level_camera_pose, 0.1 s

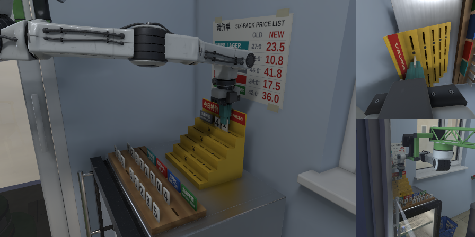R 169 293 896, 3 100 3, -89 4 -45, 4. Base. Camera 492, 0 30 95, 100 1 0
R542573474503600503411504455004 B500500500

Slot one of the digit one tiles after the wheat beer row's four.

R542575474503600503411504455000
